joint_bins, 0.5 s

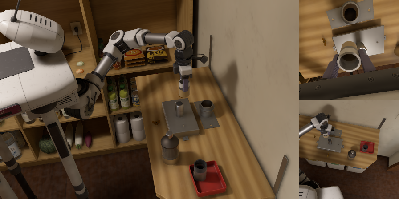R joints -35 113 71 96 65 104 130, 687 -145 175, 1 0 -100, -31 -95 -1, 47. Torso joints 574. Base. Camera 143 -1059 1007, 29 70 -65, 89 -44 -8

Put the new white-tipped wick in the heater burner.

130 127 126 149 123 120 106 86 128 128 128 128
